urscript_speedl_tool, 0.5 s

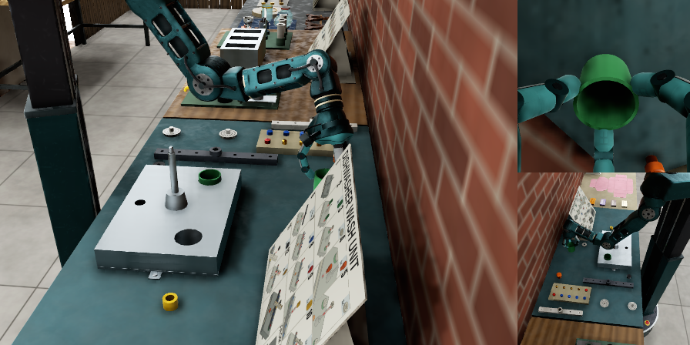R 154 597 1056, 0 100 0, -33 0 95, 50, tips 0 -31 152, 30 17 152, -30 17 152. Base. Camera 1504, 0 49 87, 100 0 0

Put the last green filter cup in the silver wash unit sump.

speedl(in_tool([0.001, 0.000, -0.085, 0.00, 0.00, 0.00]), a=5)
rq_move(195)
set_thumb([0.000, 0.000, 0.000])
set_index([0.000, 0.000, 0.000])
set_middle([0.000, 0.000, 0.000])
set_base([0.000, 0.000, 0.000])
